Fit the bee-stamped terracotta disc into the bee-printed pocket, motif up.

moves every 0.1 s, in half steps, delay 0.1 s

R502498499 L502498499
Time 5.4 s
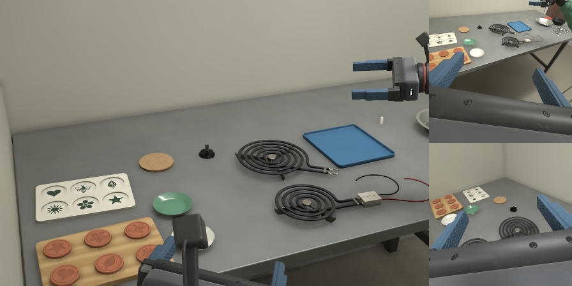C529 R580606519404514524522483596110e711668436 L507597361518528594597511478110e561654229

Re517490513
Re545470530
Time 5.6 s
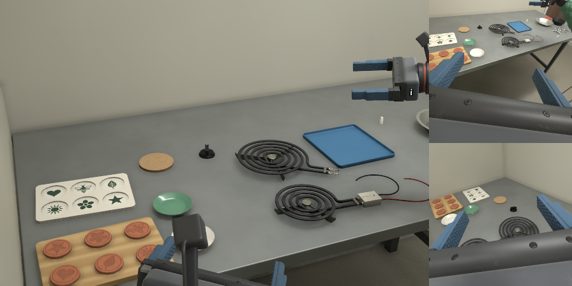C529 R580606519404514524522484596110e711668436 L507597361518528594597511478110e561654229

Re561456541
Re563452546
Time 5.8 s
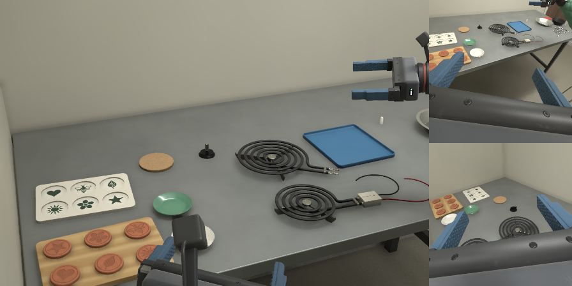C529 R580606519404514524522484596110e716665439 L507597361518528594597511478110e561654229

R504498501e561450547 L502498501
Re559446547
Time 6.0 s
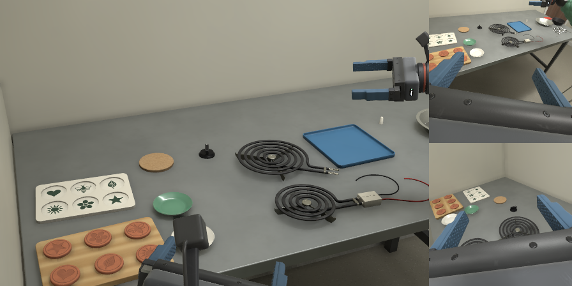C529 R580606519404514524522484596110e723660443 L507597361518528594597511478110e561654229

Re555444546
Re549444546
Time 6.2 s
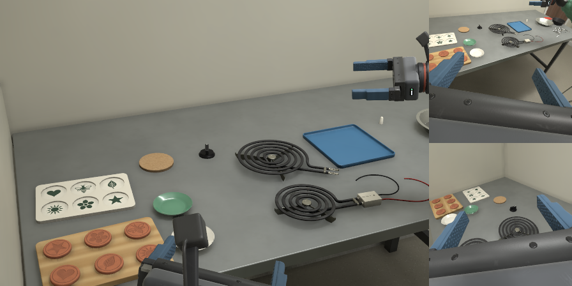C529 R580606519404514524522484596110e730654448 L507597361518528594597511478110e561654229

Re545444545
Re530460532
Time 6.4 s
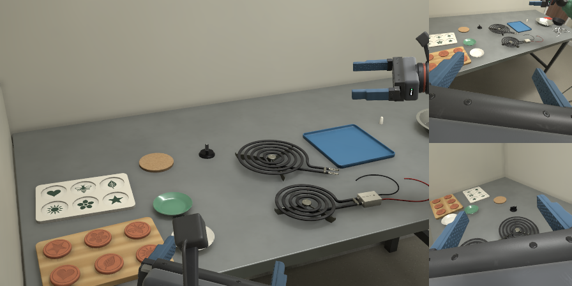C529 R580607519404514524522484596110e736648453 L507597361518528594597511478110e561654229

hold
hold
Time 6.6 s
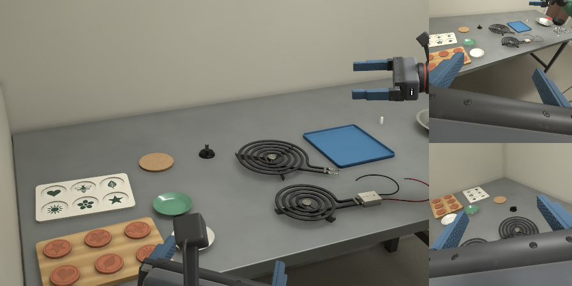C529 R580607519404514524522484596110e739643456 L507597361518528594597511478110e561654229

R477502487501492496491
R451510477502484492483e482478566
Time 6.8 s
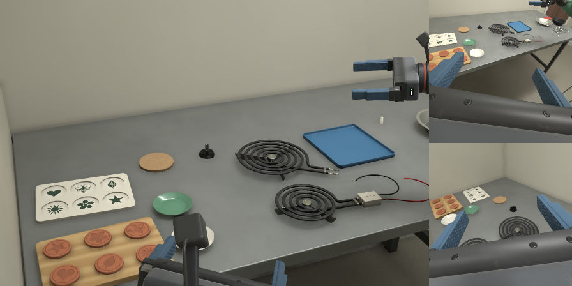C529 R580607519404514524522484596110e740643456 L507597361518528594597511478110e561654229

R426518467503478489500
R413524463504474487491
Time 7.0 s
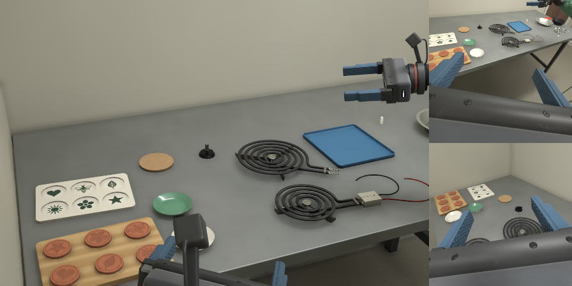C529 R572608516403517517514482597093e738640463 L507597361518528594597511478110e561654229

R408526460505472485500
R404526457505472485491
